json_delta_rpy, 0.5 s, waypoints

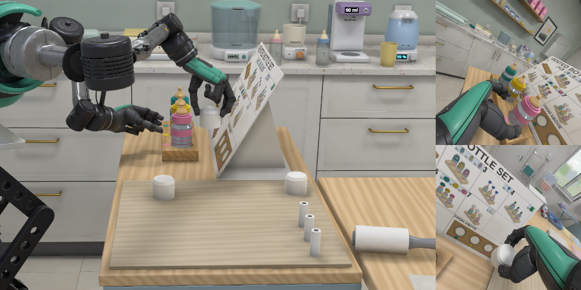R 445 -352 170, 0 -1 -100, 81 -58 1, 44, tips 15 17 124, 24 76 126, 7 76 125, -10 42 56, -22 42 51. L 419 -158 88, 80 -48 -36, -52 -86 0, 66, tips 15 -6 124, 24 -87 126, 7 -88 125, -10 -40 66, -22 -39 59. Base. Camera -542 -1703 642, 57 76 -32, 80 -59 2

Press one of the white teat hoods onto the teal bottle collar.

{"right": {"position": {"x": 42.5, "y": 114.4, "z": 32.3}, "rotation": {"roll": 0.4, "pitch": 0.0, "yaw": 9.7}, "grip": 0.31, "thumb": {"thumb_x": 2.0, "thumb_y": 11.0, "thumb_z": -1.0}, "index": {"index_x": -0.7, "index_y": -6.4, "index_z": -0.7}, "middle": {"middle_x": 0.0, "middle_y": -5.2, "middle_z": -1.1}, "ring": {"ring_x": -0.1, "ring_y": 0.2, "ring_z": -0.1}, "little": {"little_x": 0.7, "little_y": -0.8, "little_z": 0.4}}, "left": {"position": {"x": 0.2, "y": 0.3, "z": 0.0}, "thumb": {"thumb_x": 0.1, "thumb_y": 0.2, "thumb_z": 0.0}, "index": {"index_x": -0.1, "index_y": 0.1, "index_z": 0.0}, "middle": {"middle_x": 0.0, "middle_y": 0.1, "middle_z": 0.0}, "ring": {"ring_x": -0.1, "ring_y": 0.1, "ring_z": -0.4}, "little": {"little_x": 0.3, "little_y": -0.1, "little_z": -0.5}}, "base": {"forward": -0.1, "left": -0.1, "turn_left": 0.0}}
